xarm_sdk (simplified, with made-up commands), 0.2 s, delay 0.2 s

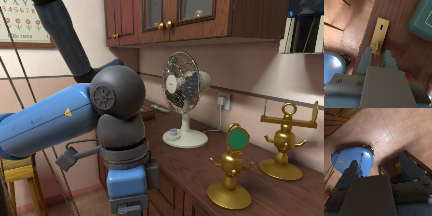R 383 -355 114, 8 -7 -99, 3 -100 7, 94. L 240 740 111, -19 29 -94, 83 55 0, 30. Base. Camera 392 -633 389, 12 96 -25, 99 -12 0
right.set_servo_cartesian([383.4, -355.2, 114.2, 176.1, -4.2, 2.0])
right.set_gripper_position(850)
left.set_servo_cartesian([240.3, 740.5, 110.9, 179.8, -20.0, 123.6])
left.set_gripper_position(268)
base.move(0.0, 0.0, 0.0)

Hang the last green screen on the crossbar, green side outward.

left.set_servo_cartesian([237.1, 741.3, 83.3, 179.8, -20.0, 124.1])
base.move(0.0, -0.2, 0.0)
